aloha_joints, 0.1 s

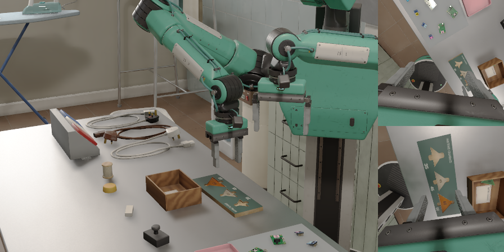R joints -39 135 36 126 112 -61 16, 460 -256 113, 0 1 -100, 67 -74 -1, 60. L joints 111 3 -90 70 109 -98 69, 598 -87 271, 0 0 -100, 0 -100 0, 110. Torso joints 519. Camera 2070 116 790, -91 -27 -33, -28 96 -2
[1.935, 0.045, -1.563, 1.222, 1.905, -1.715, 1.204, 1.00, -0.686, 2.353, 0.620, 2.194, 1.954, -1.064, 0.279, 0.54, 0.519]

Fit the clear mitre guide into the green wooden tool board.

done
